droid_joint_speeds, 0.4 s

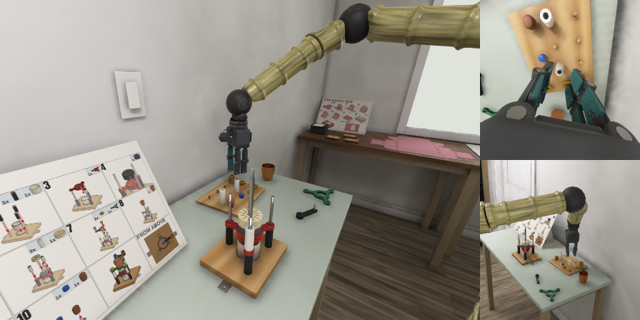R joints 110 53 37 86 -72 -56 -11, 779 -506 113, 0 1 -100, 53 -85 -1, 33. Torso joints 751. Base. Camera 769 244 423, 0 -94 -35, -100 -1 3

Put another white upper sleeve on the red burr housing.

[-0.04, -0.02, -0.01, -0.02, 0.00, 0.04, 0.00, 0.71, 0.000, 0.000, 0.000, 0.000]
